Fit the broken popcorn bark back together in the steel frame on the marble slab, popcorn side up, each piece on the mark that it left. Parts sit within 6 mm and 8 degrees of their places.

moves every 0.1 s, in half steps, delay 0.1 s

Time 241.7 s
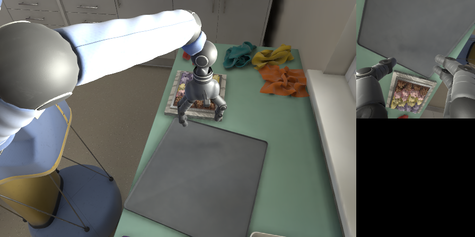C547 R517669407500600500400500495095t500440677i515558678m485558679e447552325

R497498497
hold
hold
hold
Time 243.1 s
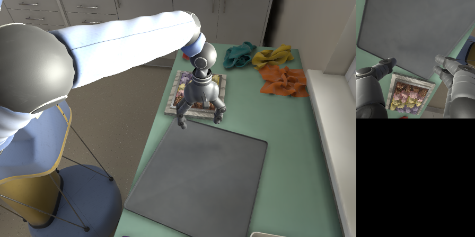C547 R517669405500600500400500495095t500440677i515558678m485558679e446552324

hold
hold
hold
hold
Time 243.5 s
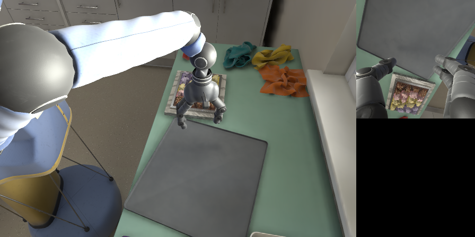C547 R517669405500600500400500495095t500440677i515558678m485558679e446552324

done
